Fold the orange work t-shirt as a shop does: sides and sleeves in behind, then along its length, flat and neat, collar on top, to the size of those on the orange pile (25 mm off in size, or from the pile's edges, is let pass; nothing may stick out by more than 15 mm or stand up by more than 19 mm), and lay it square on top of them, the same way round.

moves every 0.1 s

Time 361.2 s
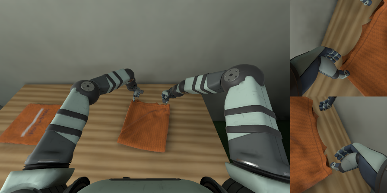C552 R533657366504599489461511591020t513523604i518555605m504556605r489556602e566554307 L480656370488594468467466412049t512491604i518430605m503430605r489430602e446573310 E500552

R495503500500483501500
R496503500501483501500
R497503501501483501500
R497504500501483501500
R496504500501484501500
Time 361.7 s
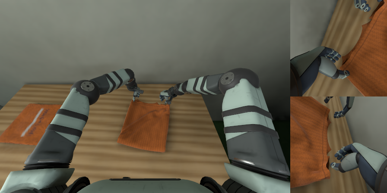C552 R531659366506599492436510576020t513523604i518555605m504556605r489556602e567558308 L480656370488594468467466412049t512491604i518430605m503430605r489430602e446573310 E500552

R496504500501485500500
R497504499501486500500
R497503499501488501500
R498502499501491501500
R499501499500495500500
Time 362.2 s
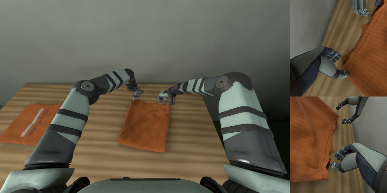C552 R530662367507600495419508558020t513523604i518555605m504556605r489556602e566562309 L480656370488594468467466412049t512491604i518430605m503430605r489430602e446573310 E500552

hold
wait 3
R499499499
hold
R498499498
R499499498
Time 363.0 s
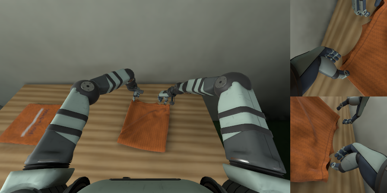C552 R530662367507600495419509557020t513523604i518555605m504556605r489556602e566563309 L480656370488594468467466412049t512491604i518430605m503430605r489430602e446573310 E500552

hold
hold
R499502499
R498505499501500501500
R498506498
R499506498501500501500
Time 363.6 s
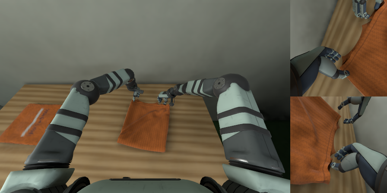C552 R529664366506600495418508557020t513523604i518555605m504556605r489556602e566564309 L480656370488594468467466412049t512491604i518430605m503430605r489430602e446573310 E500552

R499505498
R500505498501500501500
R500505498
R500505498
R499504499
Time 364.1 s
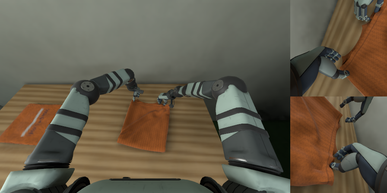C552 R529667366505600496418506557020t513523604i518555605m504556605r489556602e566567310 L480656370488594468467466412049t512491604i518430605m503430605r489430602e446573310 E500552

R499503498501500501500
R499502498
hold
hold
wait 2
R500499500
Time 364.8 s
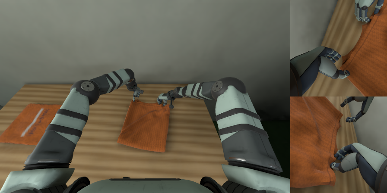C552 R529668366504600497418505557020t512523604i518555605m504556605r489556602e566568310 L480656370488594468467466412049t512491604i518430605m503430605r489430602e446573310 E500552

R500499502
R500500502t500499500
R500500502
hold
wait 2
Rt500504500i500497500m500497500r500497500
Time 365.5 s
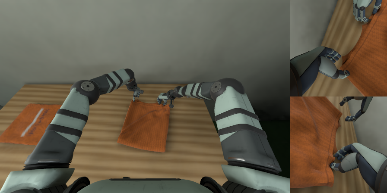C552 R529669368504600497418505557021t512522604i518555605m504555605r489556602e566569310 L480656370488594468467466412049t512491604i518430605m503430605r489430602e446573310 E500552

R499499498t500505500i500495500m500496500r500495500
R498499498t500505500m500496500
R498499498t500505500i500495500m500496500r500495500
R498499498t500504500i500495500m500496500r500495500
R498499498t500504500i500495500m500496500r500495500
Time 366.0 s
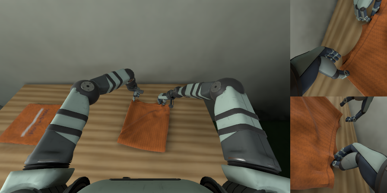C552 R528669367504600497418505557008t512529605i518549605m504550605r489549602e566569310 L480656370488594468467466412049t512491604i518430605m503430605r489430602e446573310 E500552

R498499498t500505500i500495500m500496500r500495500
R498500498t500505500i500495500m500496500r500495500
Rt500505500i500494499m500495500r500495500
R499499498t500505500i500494498m500495500r500495500
Rt500506499i500494498m500495500r501495500
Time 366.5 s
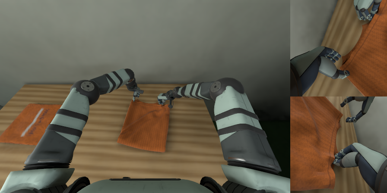C552 R528669367504600497418505557000t512534605i518541605m504542605r489540602e566569310 L480656370488594468467466412049t512491604i518430605m503430605r489430602e446573310 E500552

Rt501507499m500495500
Rt502511497m500498499
Rt504527488i498487494m500494496
Rt506539476i497479488m501490492
Rt507539474i497477487m501488493
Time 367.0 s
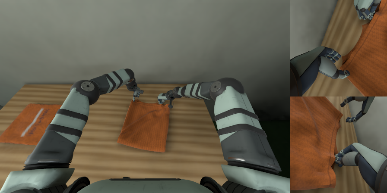C552 R528669367504600497418505557000t511543603i518540605m503542605r490538602e566569310 L480656370488594468467466412049t512491604i518430605m503430605r489430602e446573310 E500552

Rm502488493
Rt508534476
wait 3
R499497499
R498494500
R496493500
R495494499
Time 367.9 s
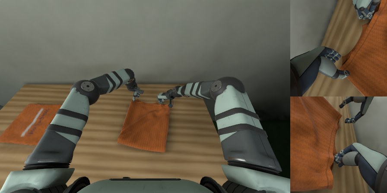C552 R527667367504600497418505557000t511544603i518540605m503542605r490538602e565568310 L480656370488594468467466412049t512491604i518430605m503430605r489430602e446573310 E500552

hold
hold
hold
hold
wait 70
R500497500499502499500t507529481i498483490m501490494r499503500 Lt500496500i500504500m500504500r500504500
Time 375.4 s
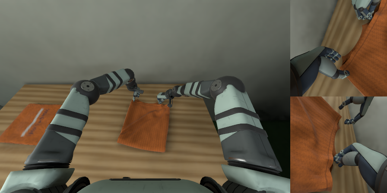C552 R526666367504600497419505558000t511543603i518539605m503542605r490538602e565567310 L480656370488594468467466412048t512491604i518430605m503430605r489430602e446573310 E500552

R501494500499503499500t504508494i499498498m500504499r499510501 L500500499t500494500i500505500m500505500r500505500
R502492500499505498500t502481501i501517501m499517500r498525502 L501500499501500500500i500505500m500505500r500505500
R503491500499507498500t501470502i501523501m500519500r499523500 L501500499t500496500i500502500m500501500r500503500
R503491500498507498500t502472503i501520501m500515500r501515499 L501500499501500499500t501483497i500509499m500505499
R504490500498507498500i499512500m500508500r501506498 L501501499502500499500t500499500i500502500m500501500
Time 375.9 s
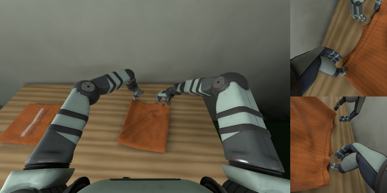C552 R528662368507600493426510566032t513517605i519561606m504562605r489563603e564563309 L481657371488594469467467412027t513478604i518439605m503437605r489436602e446573310 E500552

R503492499498508497500m499504500 L501501499m500501500
R503493499498509497500 L502501498501500499500
R504495499497510498500 L502501498502500499500
R504496498497513498500 L501501498502500499500i500499500
R504497497497515498500 L501501497502500499500
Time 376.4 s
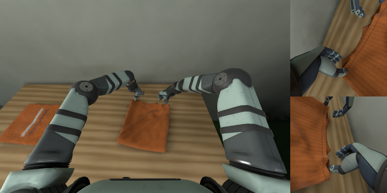C552 R530660367509599487439515578038t513515605i517565605m503565605r489564602e563559309 L482658371489595472466470411035t512484604i518437605m503437605r489436602e445574310 E500552

R505497496496516498500 L502501496502500499500
R505498495496517498500e499500500 L502500497503500499500
R506497495496517498500 L502501497503500499500
R506498495496516498500 L502501497502500499500
R505498495496516498500 L502502497502500499500
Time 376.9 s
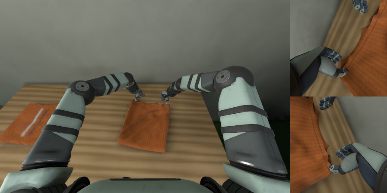C552 R533659365506597476469524592038t513515605i517565605m503565605r489564602e562556308 L483659370491597476466475409035t512484604i518437605m503437605r489436602e442574310 E500552

R504498495496517498500 L501502497503500499500
R503498496496517498500 L501502497503500499500
R502499496497515498500 L500502497502500499500
R501500497497512499500 L500503498
R500502498498507499500 L500504498501500500500
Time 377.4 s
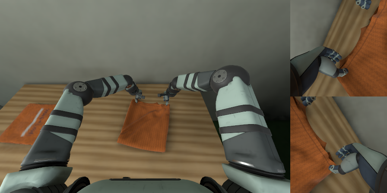C552 R535659364501595469496531595038t513515605i517565605m503565605r489564602e560556309 L484661370492598480466479409035t512484604i518437605m503437605r489436602e440574310 E500552

R500505498 L500505499
R501508498 L499507499
R501510498 L500507498
R500511498 L500507498
R499511498 L500507499
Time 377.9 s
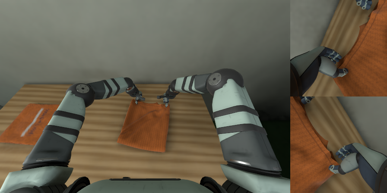C552 R535664363502595469496531595038t513515605i517565605m503565605r489564602e558560310 L484665369492598480466479408035t512484604i518437605m503437605r489436602e440577310 E500552

R499510499 L499506499
R500507499 L499504499
R500503499 L500502499
L500501498
hold
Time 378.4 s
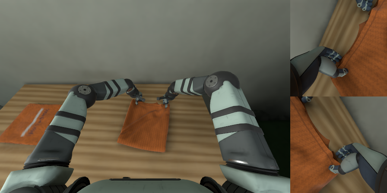C552 R535667363502595469496531595038t513515605i517565605m503565605r489564602e558562310 L484667370492598480466479408035t512484604i518437605m503437605r489436602e441578310 E500552

hold
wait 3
R500500498t500505500i500496500m500496500r500497500 L500499498t500497500i500503500m500503500r500504500e501505500
R500500497t500506500i500495500m500495500r500495500 L499500497t500495500i500505500m500505500r500506500
R500500496t500506500i500495500m500495500 L499501497t500495500m500505500
R500500497t500505500i500495500m500495500r500496500 L499501497t500496500i500504500m500505500r500506500
